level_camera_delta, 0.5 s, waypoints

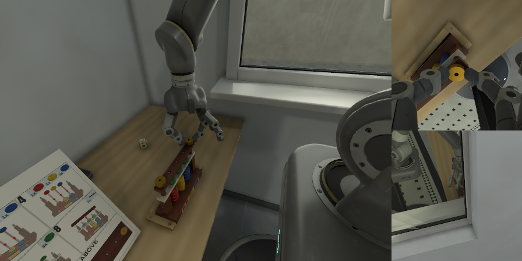R -38 337 430, 0 100 0, 95 0 32, 21, tips 0 -24 175, 30 95 176, 0 21 177, -30 95 176. Base. Camera 511, -3 59 81, 100 5 0

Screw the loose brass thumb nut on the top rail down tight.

R499500500500580500486t500513495i500500500m500481493r500500500 B500500500
